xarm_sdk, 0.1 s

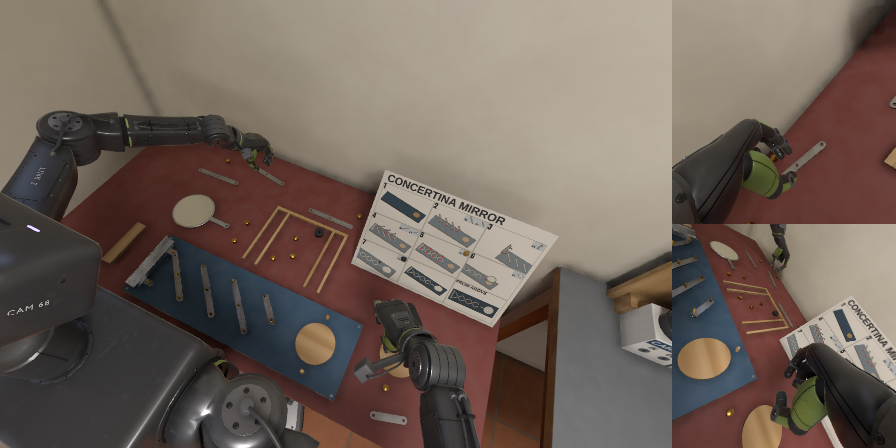R 291 -355 159, 0 1 -100, 81 58 1, 10, tips 18 29 106, 18 65 108, 6 43 74, -10 40 66, -21 39 60. L 648 175 80, 2 -2 -100, -95 30 -3, 24, tips 15 -27 124, 24 -66 125, 6 -67 126, -10 -40 66, -22 -39 59. Base. Camera 77 -300 838, 52 18 -84, 41 -91 6
right.set_servo_cartesian([291.1, -354.9, 158.7, 179.7, -0.3, 125.6])
right.set_gripper_position(91)
right.move_thumb(17.6, 28.8, 106.5)
right.move_index(17.7, 65.0, 107.9)
right.move_middle(6.4, 43.2, 74.1)
right.move_ring(-9.9, 40.4, 65.8)
right.move_little(-21.3, 39.3, 59.6)
left.set_servo_cartesian([648.3, 175.4, 79.9, -178.5, -0.5, -107.8])
left.set_gripper_position(215)
left.move_thumb(14.5, -27.1, 124.4)
left.move_index(23.6, -66.1, 125.2)
left.move_middle(6.4, -66.7, 125.6)
left.move_ring(-9.8, -40.4, 65.7)
left.move_little(-21.5, -39.0, 59.4)
base.move(0.0, 0.0, 0.0)

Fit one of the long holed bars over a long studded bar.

right.set_servo_cartesian([290.9, -355.1, 158.7, 179.6, -0.3, 125.6])
right.set_gripper_position(92)
right.move_thumb(17.5, 28.7, 106.5)
right.move_index(17.7, 64.9, 107.8)
right.move_middle(6.4, 43.3, 74.2)
right.move_little(-21.1, 39.4, 59.7)
left.set_servo_cartesian([667.8, 171.1, 55.8, -178.4, 0.0, -102.3])
left.set_gripper_position(216)
left.move_thumb(14.6, -26.8, 124.4)
left.move_index(23.3, -66.3, 125.1)
left.move_ring(-9.8, -40.4, 65.8)
left.move_little(-21.3, -39.0, 59.4)
